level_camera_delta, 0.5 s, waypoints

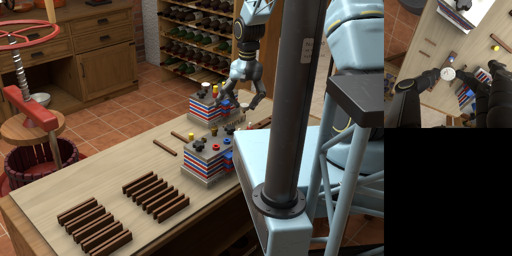R 187 637 1251, 1 100 1, -95 0 30, 33, tips 0 -30 176, 30 99 175, 0 26 178, -30 98 175. Base. Camera 810, 0 51 86, 100 1 0

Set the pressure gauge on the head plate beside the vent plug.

R423468409499500500485t500508498i500501500m500488497r500502498 B500500500
